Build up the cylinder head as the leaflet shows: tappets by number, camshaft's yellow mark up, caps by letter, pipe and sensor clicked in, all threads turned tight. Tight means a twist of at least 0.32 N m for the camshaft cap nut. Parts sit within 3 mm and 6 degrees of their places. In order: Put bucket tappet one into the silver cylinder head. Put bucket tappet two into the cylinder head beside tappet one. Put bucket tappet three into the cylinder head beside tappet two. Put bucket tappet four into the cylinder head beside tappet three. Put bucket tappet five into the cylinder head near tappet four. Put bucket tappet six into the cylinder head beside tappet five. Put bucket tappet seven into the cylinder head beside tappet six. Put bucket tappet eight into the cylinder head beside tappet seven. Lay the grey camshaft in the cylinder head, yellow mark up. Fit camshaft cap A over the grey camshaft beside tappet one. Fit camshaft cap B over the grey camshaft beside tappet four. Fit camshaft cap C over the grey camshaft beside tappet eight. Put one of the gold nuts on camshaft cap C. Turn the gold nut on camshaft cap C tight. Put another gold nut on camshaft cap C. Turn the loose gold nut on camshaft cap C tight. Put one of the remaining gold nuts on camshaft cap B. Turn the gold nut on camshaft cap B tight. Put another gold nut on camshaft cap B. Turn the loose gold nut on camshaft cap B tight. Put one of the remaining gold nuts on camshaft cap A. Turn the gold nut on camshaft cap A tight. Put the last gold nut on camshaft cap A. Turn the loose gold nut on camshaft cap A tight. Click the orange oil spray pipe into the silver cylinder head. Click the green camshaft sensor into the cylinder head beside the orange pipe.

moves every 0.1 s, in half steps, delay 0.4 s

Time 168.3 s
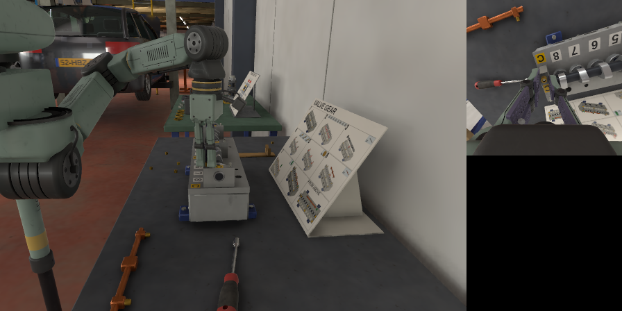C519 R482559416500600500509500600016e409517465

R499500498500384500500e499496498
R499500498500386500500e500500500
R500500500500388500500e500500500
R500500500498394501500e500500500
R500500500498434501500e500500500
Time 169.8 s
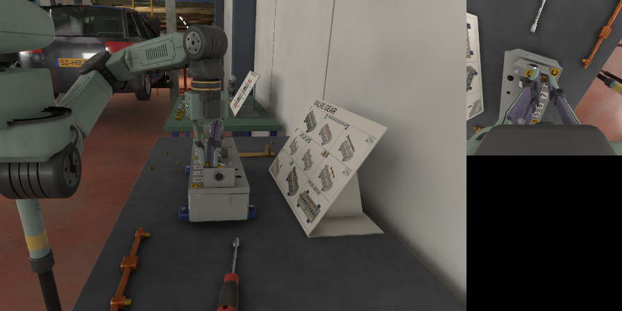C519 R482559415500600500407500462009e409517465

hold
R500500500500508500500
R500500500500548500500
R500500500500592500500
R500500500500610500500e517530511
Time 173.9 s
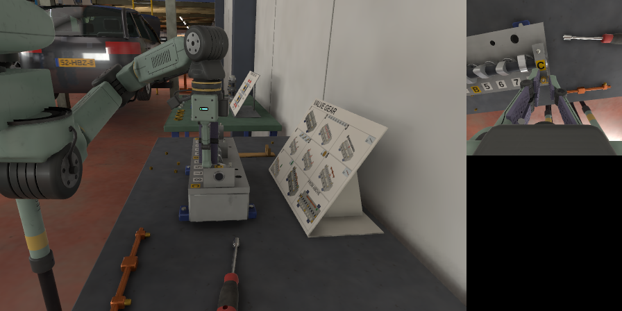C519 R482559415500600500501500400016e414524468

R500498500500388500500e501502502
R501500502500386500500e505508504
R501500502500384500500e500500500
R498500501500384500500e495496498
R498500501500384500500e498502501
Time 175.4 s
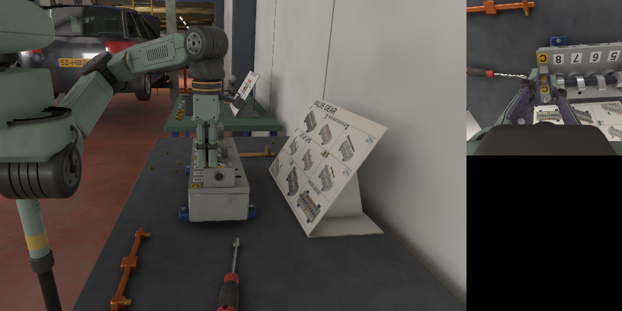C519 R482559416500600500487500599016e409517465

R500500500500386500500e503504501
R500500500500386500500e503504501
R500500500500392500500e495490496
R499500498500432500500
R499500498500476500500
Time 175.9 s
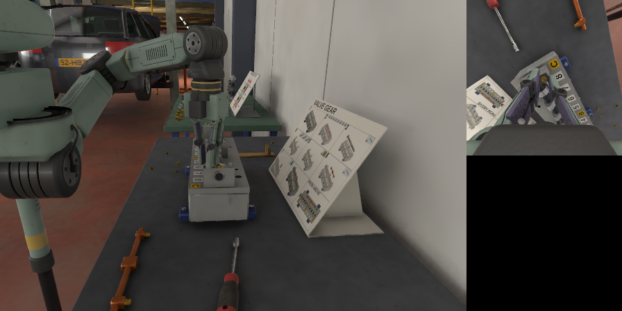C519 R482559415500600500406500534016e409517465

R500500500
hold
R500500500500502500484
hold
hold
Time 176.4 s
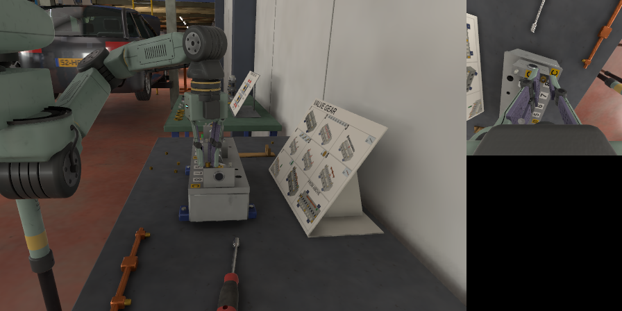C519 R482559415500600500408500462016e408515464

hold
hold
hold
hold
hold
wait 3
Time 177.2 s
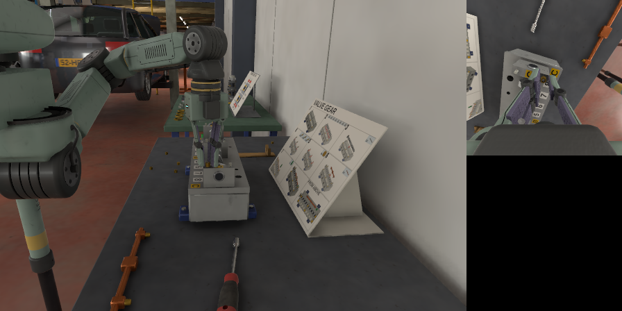C519 R482559415500600500407500463012e408515464

hold
R500500500498508501500
R500500500500548500500
R500500500500590500500
R500500500500612500500e524542517
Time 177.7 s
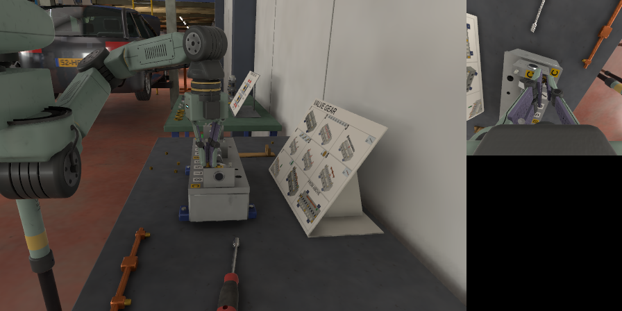C519 R482559415500600500407500463007e408515464

R500500500500614500500e507514505
R500500500500614500500e501504502
R500500500500616500500e500502500
R500500500500614500500e501504502
R502500499500614500500e498500501
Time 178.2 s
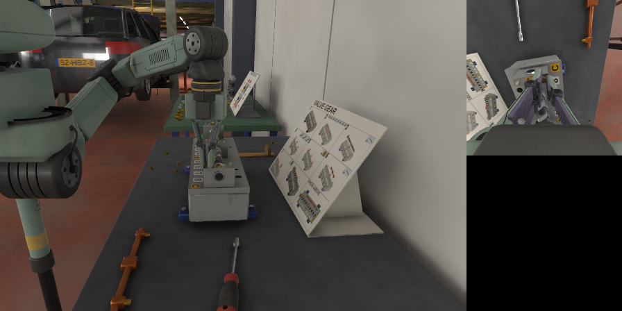C519 R482559416500600500402500519006e412522467

R502500499500614500500e497496499
R502500499500614500500e503502501
R502500499500616500500e503504501
R502500499500614500500e502500499
R501500497500614500500e500498500
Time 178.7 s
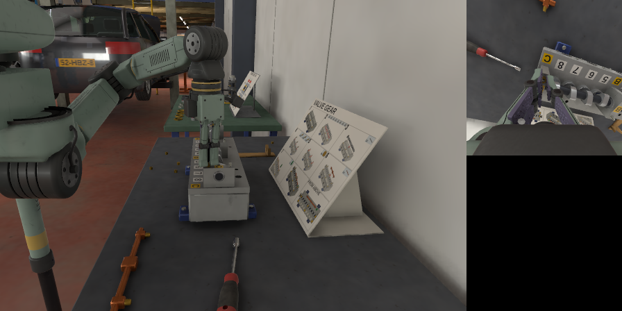C519 R482559416500600500472500596006e413523467

R501500497500612500500e499494498
R501500497500614500500e503502501
R499500498500614500500e503504501
R499500498500618500500e500500500
R499500498500616500500e500498500
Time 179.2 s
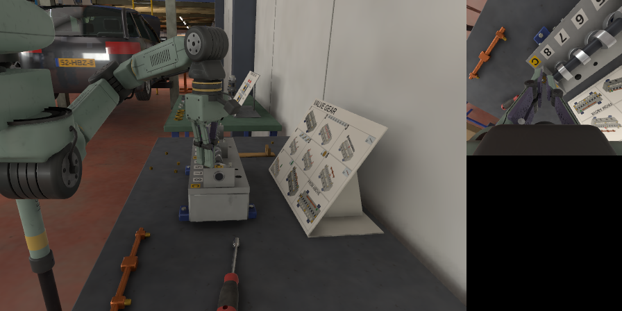C519 R483559416500600500572500570006e413523467

R499500498500614500500e499496498
R499500498500616500500e499496498
R499500498500614500500e500500500
R499500498500614500500e500500500
R499500498500614500500e497496499
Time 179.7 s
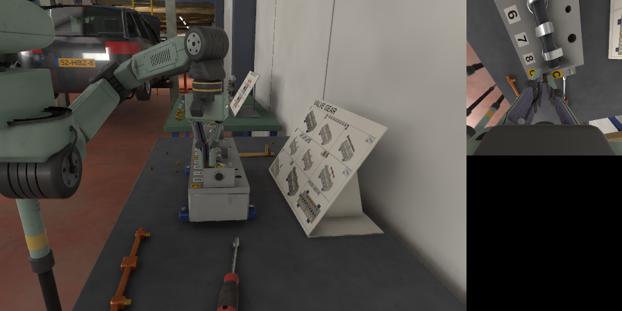C519 R483559415500600500595500469006e413524467

R498500501500606500500e504508503
R500500500500568500500
R500500500
hold
hold
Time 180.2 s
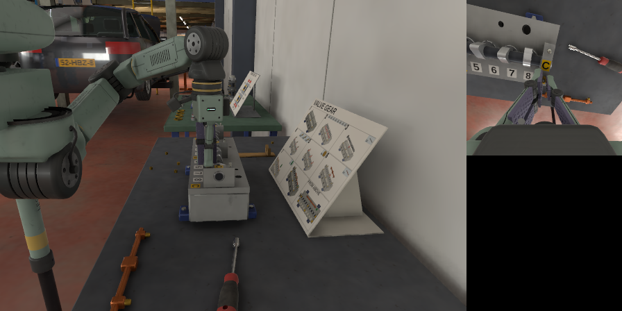C519 R482559415500600500516500401006e413523467

R500500500500500500510
hold
hold
hold
hold
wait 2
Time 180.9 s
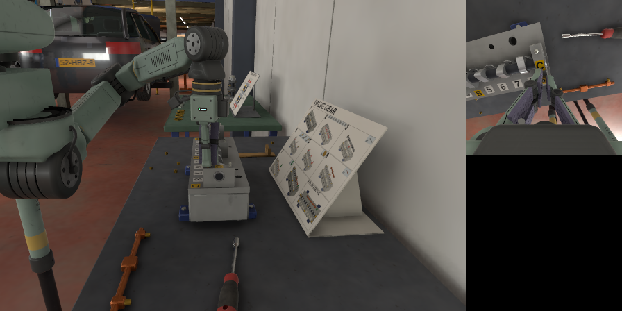C519 R482559415500600500486500401006e414525468

hold
R500500500500476500500
R503500501500430500500e475458486
R501500502500400500500e471454484
R501500502500392500500e484474490
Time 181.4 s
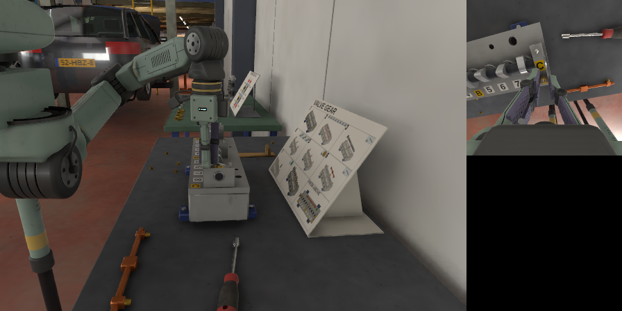C519 R482559415500600500486500401016e414525468

R501500502500392500500e495494498
R502500504500390500500e496502502
R499500503500390500500e498502501
R499500503500390500500e496498500
R499500503500390500500e496500500
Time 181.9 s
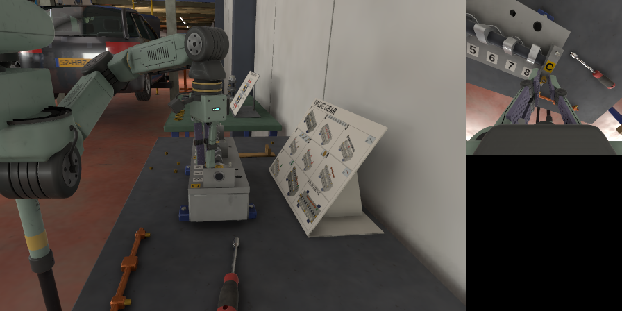C519 R483559415500600500559500419016e410518465

R496500502500392500500e496504502
R496500502500392500500e496502500
R496500500500390500500e493496499
R497500499500390500500e495496498
R496500497500390500500e498502501
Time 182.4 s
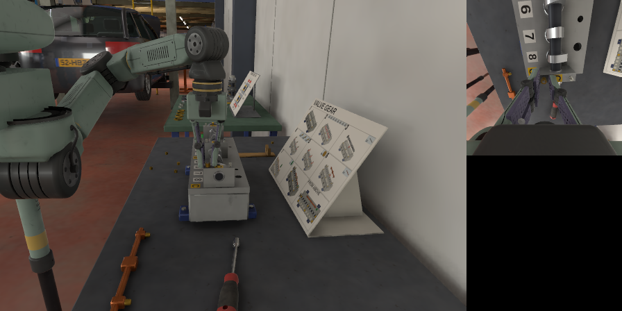C519 R482559416500600500599500510016e409517465

R496500497500390500500e498502501
R498500496500392500500e503504501
R497500495500392500500e503502501
R499500494500392500500e502498499
R502500495500388500500e504498500
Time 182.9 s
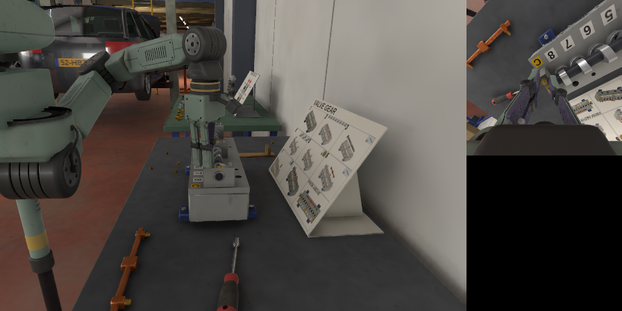C519 R481559416500600500541500591016e408517465

R502500495500390500500e504498500
R502500495500416500500e505504502
R501500497500460500500
hold
hold
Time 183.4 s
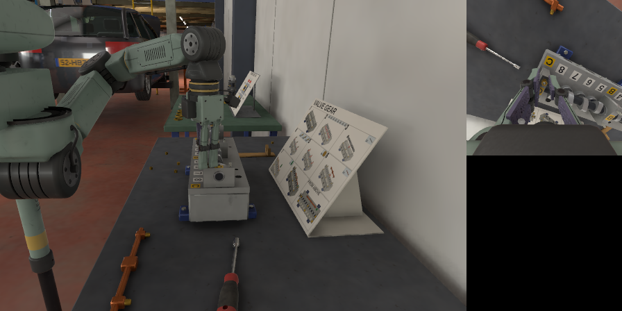C519 R481559415500600500441500581016e409517465

hold
R500502500500500500484
hold
hold
hold
hold
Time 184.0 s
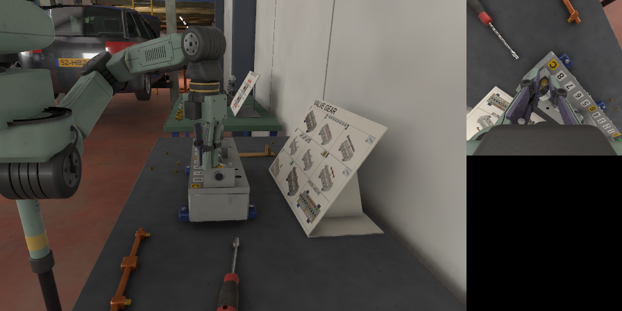C519 R481559414500600500421500561016e409517465

hold
hold
hold
R498498501500526500500
R497498504500572500500
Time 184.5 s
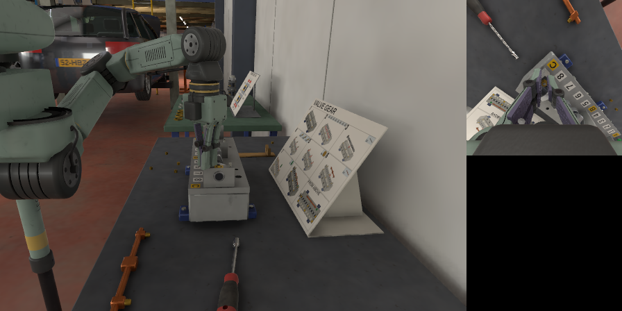C519 R481559414500600500421500561009e409517465

R498498505500604500500e516534514
R498500505500612500500e500508504
R499500507500614500500e492494497
R501498506500614500500e496502500
R503498505500614500500e501504502
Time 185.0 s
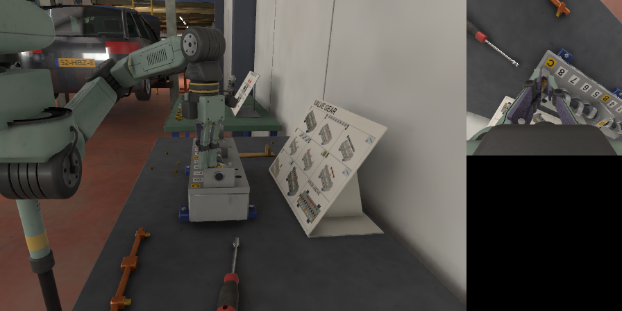C519 R481559415500600500448500585009e411522467

R503500505500614500500e500500500
R505500504500612500500e497496499
R506500503500616500500e500498500
R505500502499612498500e504498498
R507500501500616500500e507502501
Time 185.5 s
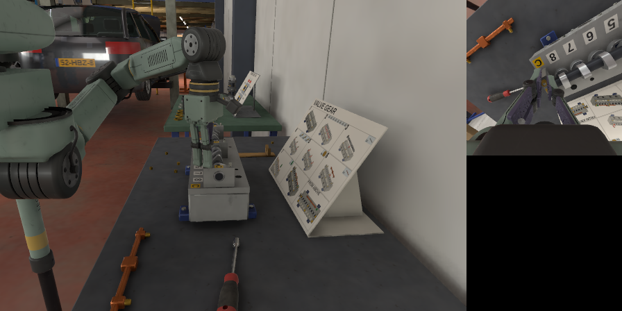C519 R481559416500600500551500586009e411524468

R506500499500616500500e507502501
R505500497500614500500e504500500
R505500497500616500500e504496498
R504500495500614500500e507502501
R503500494500612500500e507502501
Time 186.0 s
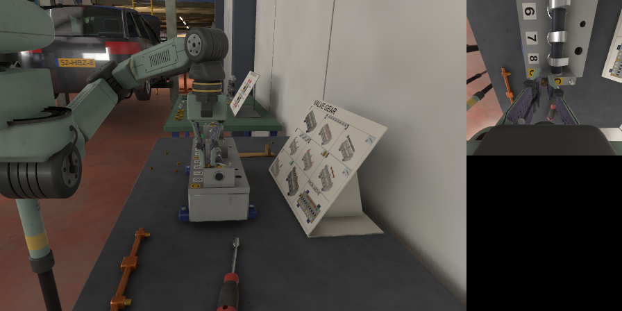C519 R482560417500600500600500495009e412523467

R503500494500614500500e506498499
R501500493500616500500e505504502
R499500494500616500500e508508503
R499500494498588501500e511514503
R499500498498542501500
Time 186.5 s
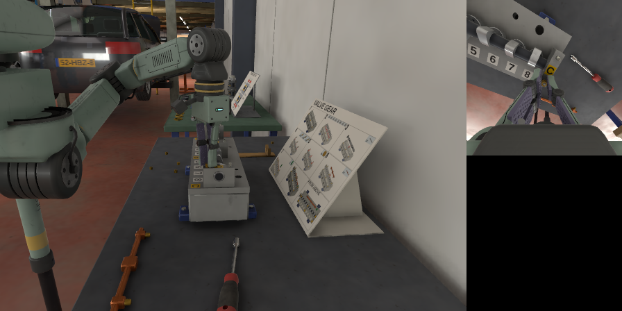C519 R484560416500600500543500410009e414523467

R499500498500514500500
hold
hold
R500500500500502500510
R500500500500502500509
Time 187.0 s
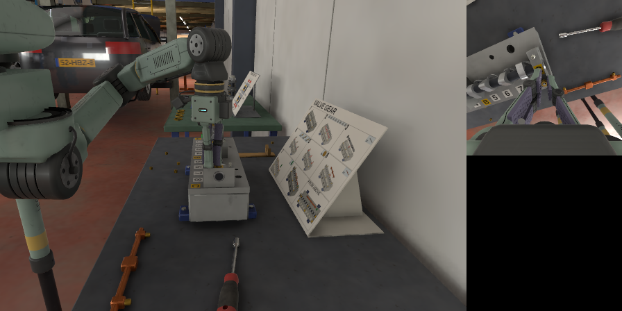C519 R484560415500600500473500404009e415525468

hold
hold
hold
hold
R503484505
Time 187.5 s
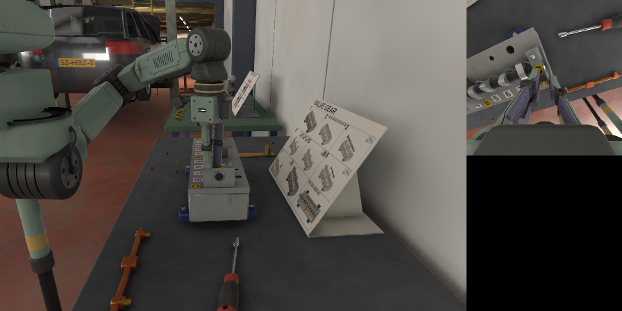C519 R484560415500600500471500404019e416526468

R507470514
R516468530
R520478543
R517498536
R509516522
R505514509
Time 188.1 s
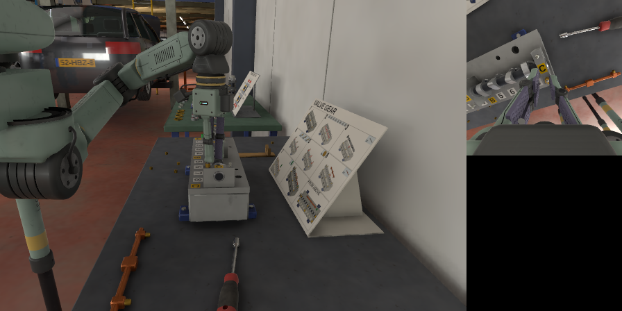C519 R485555417500600500471500404019e416524467

hold
hold
hold
B499501500
B496505500
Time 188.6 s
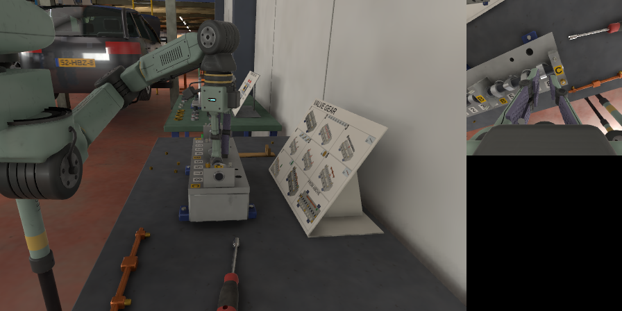C519 R488556424500600500471500404019e416527468

B491512500
B485518500
B481523500
R498500501 B477528500
B474533500
B471536500
B469538500
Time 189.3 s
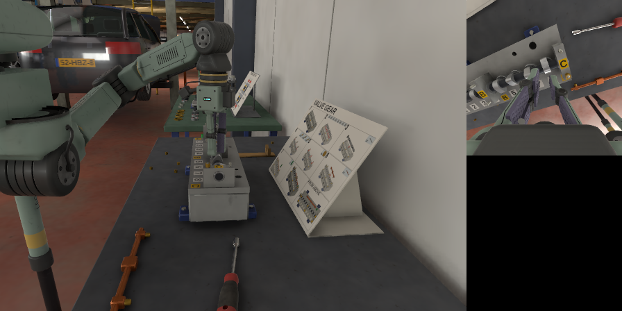C519 R484556428500600500471500404019e412526472

B467540500
B468540500
B468540500
B468540500
B470538500
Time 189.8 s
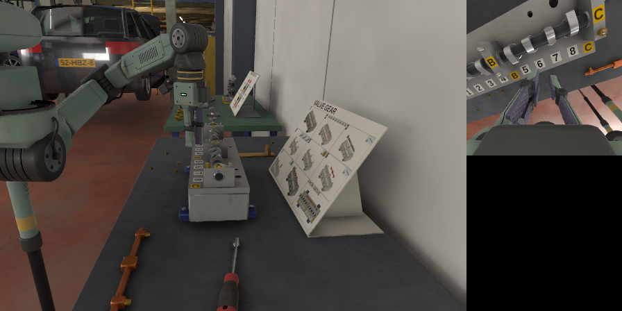C519 R468556445500600500471500404019e396527490

B472535500
B476530500
B479525500
B483521500
B488515500
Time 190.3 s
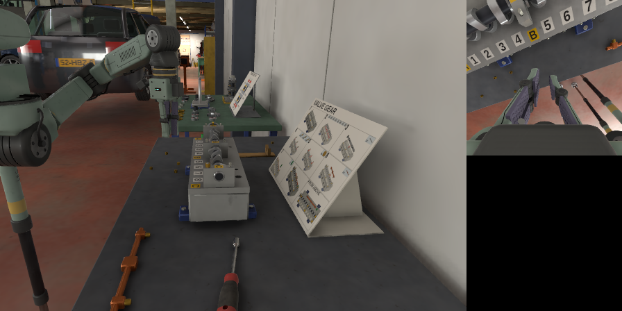C519 R448556466500600500471500404019e376527510

B492510500
hold
hold
hold
hold
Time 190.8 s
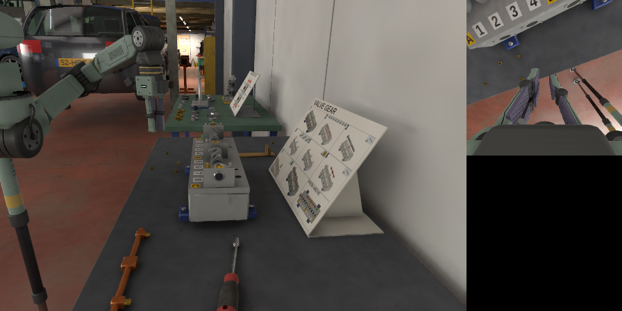C519 R437556479500600500471500404019e365527523

hold
R508496516500494500500
R519496535500486500500
R528524558500478500500
R535558572500472500500e480498501
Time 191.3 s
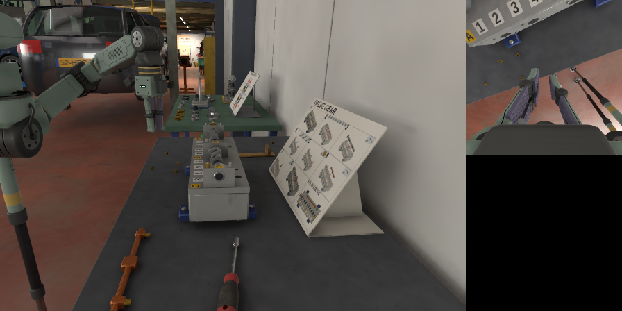C519 R436556479500600500471500404019e364527523

R533584568500474500500e479502502
R526596559502478499500e489526508
R521606541501484497500
R514606527499488498500
R506584512
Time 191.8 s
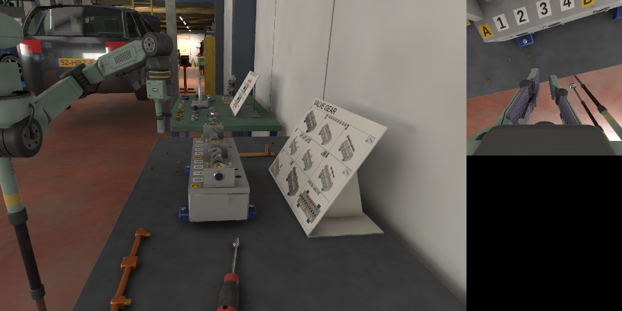C519 R442561491500600500486500401019e362527524

R502558504502498499500
R500530500
R500510500
hold
hold
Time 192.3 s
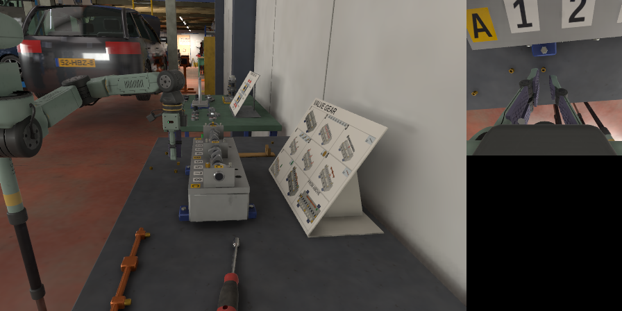C519 R447588501500600499500499400019e361538527

R500514500500490500500
R502528499500482500500
R502532499500486500500
R500528500
R500516500
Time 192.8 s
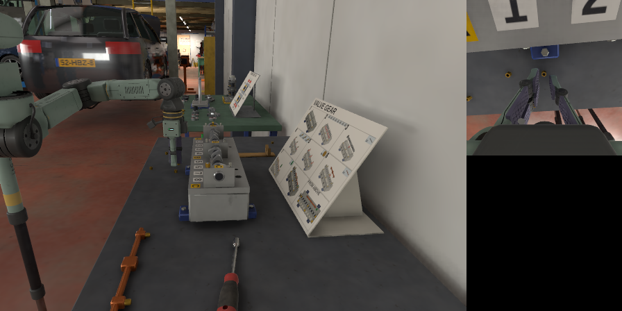C519 R447592501500600500500500400019e361540527

hold
hold
R500500500499500498481
hold
hold
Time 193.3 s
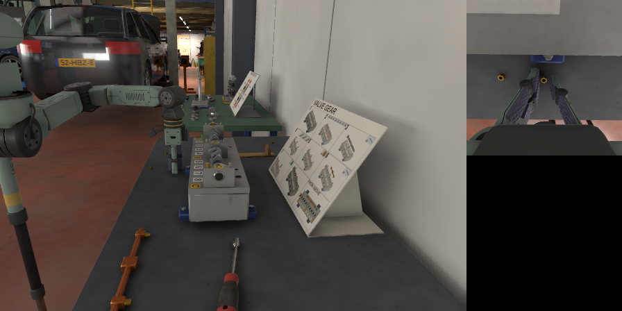C519 R447599501500600500510500400019e361543527

hold
hold
hold
hold
hold
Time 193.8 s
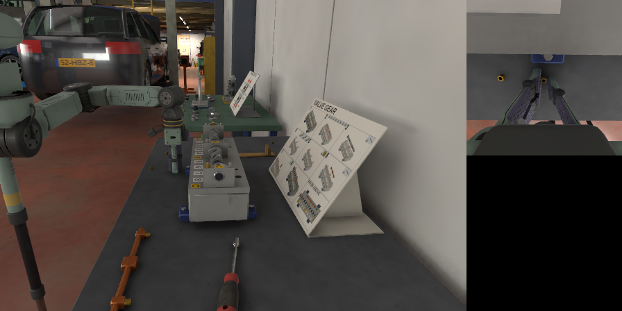C519 R447599501501600500510500400008e360543527

hold
hold
R500472500500498500500
R503440496500494500500
R505412488501482502500
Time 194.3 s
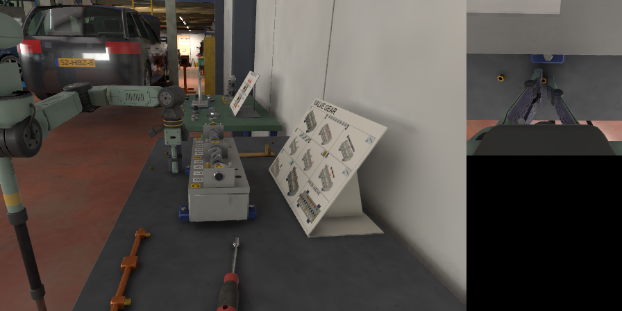C519 R447599501500600500510500400007e360543527

R510396481501466502500
R519394467500446500500
R524404456500428500500
R528422449498420501500e535424468
R529440448498416501500e535434468
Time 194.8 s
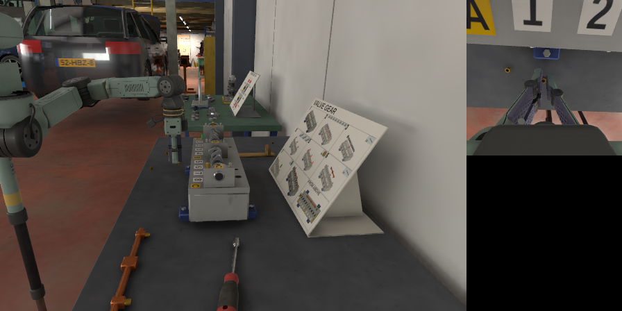C519 R448587500500600500516500401006e362536526

R529456448500414500500e541468479
R529466448499414498500e544492486
R529476451499414498500e544492484
R529480451500414500500e544490481
R528484449500416500500e544492481
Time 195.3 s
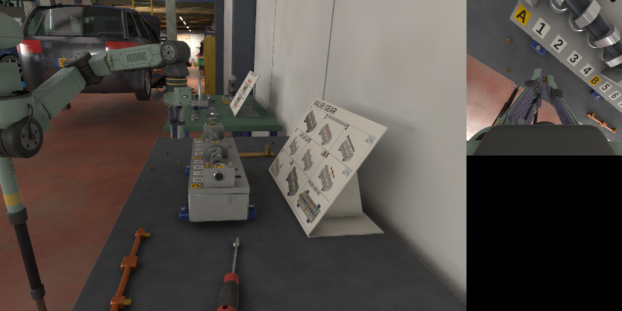C519 R454563488500600500574500433006e371517519

R529488448500414500500e547500482
R528492449499414498500e543494480
R528494449499414498500e543498480
R528496449500414500500e545504479
R529498448500412500500e548504475
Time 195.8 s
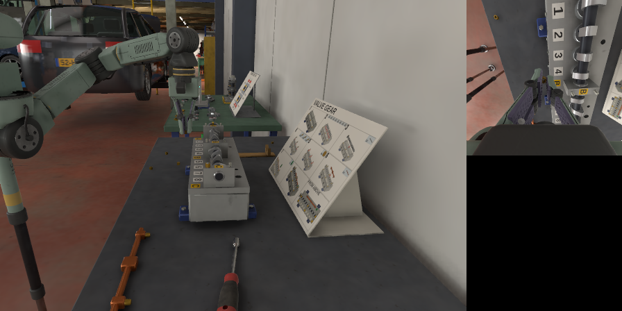C519 R462556474500600500600500509006e383514514

R529498448499414498500e543500475
R529496448499412498500e542500473
R528498449500414500500e538492469
R528498449500414500500e540498468
R529496448499414498500e539496466
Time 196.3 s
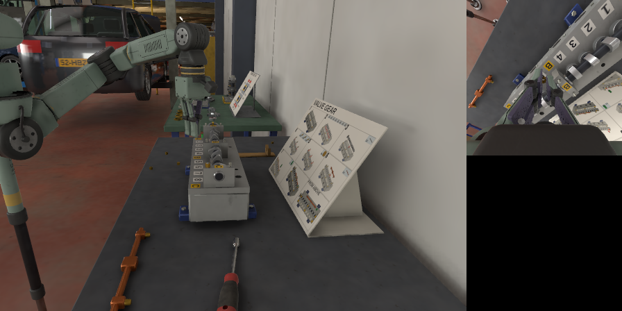C519 R470554460500600500562500579006e396514507

R530498450499414498500e540504468
R528498449500414500500e538500464
R528498449500414500500e537502463
R529496448499414498500e538502460
R529498448499414498500e531494459
